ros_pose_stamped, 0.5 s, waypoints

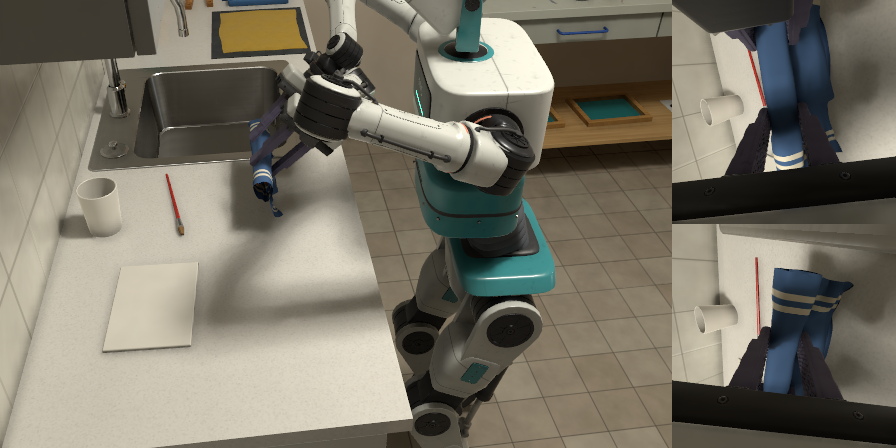R 463 -113 115, 69 19 -70, -70 -6 -71, 35. L 456 -19 115, 71 -9 -70, -71 -5 -71, 35. Base. Camera 354 1242 923, -3 -79 -61, -100 4 0
right_pose: {position: {x: 0.4633, y: -0.1131, z: 0.1149}, orientation: {x: -0.694, y: 0.606, z: -0.216, w: 0.323}}
right_gripper: {position: 0.0346}
left_pose: {position: {x: 0.4557, y: -0.0187, z: 0.1149}, orientation: {x: -0.657, y: 0.647, z: -0.308, w: 0.235}}
left_gripper: {position: 0.0346}
base: {forward: 0.0000, left: 0.0000, turn_left: 0.000}

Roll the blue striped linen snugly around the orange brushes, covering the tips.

right_pose: {position: {x: 0.4380, y: -0.1155, z: 0.0555}, orientation: {x: -0.714, y: 0.634, z: -0.150, w: 0.255}}
right_gripper: {position: 0.0334}
left_pose: {position: {x: 0.4302, y: -0.0201, z: 0.0557}, orientation: {x: -0.688, y: 0.663, z: -0.243, w: 0.168}}
left_gripper: {position: 0.0337}
base: {forward: -0.0006, left: 0.0000, turn_left: 0.001}
